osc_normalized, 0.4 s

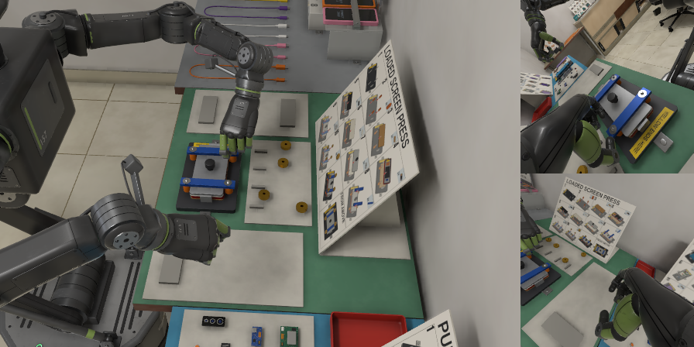R 466 -299 152, -8 33 -94, 98 20 -1, 22, tips 16 21 107, 17 73 108, 6 43 74, -10 40 66, -21 39 60. L 498 51 50, 0 0 -100, 29 96 0, 23, tips 16 -21 106, 16 -73 108, 6 -44 74, -10 -41 65, -22 -40 58. Base. Camera 607 -861 934, -3 69 -73, 100 6 1

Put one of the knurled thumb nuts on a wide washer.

[0.000, 0.000, 0.000, 0.000, 0.000, 0.000, 0.53, 0.000, 0.000, 0.000, 0.000, 0.000, 0.000, 0.000, 0.000, 0.000, 0.000, 0.000, 0.000, 0.000, 0.000, 0.000, 0.132, 0.066, 0.083, 0.005, 0.003, 0.494, 0.52, 0.000, 0.000, 0.000, 0.000, 0.000, 0.000, 0.000, 0.000, 0.000, 0.000, 0.006, 0.004, 0.005, 0.007, 0.004, 0.000, 0.000, 0.000]
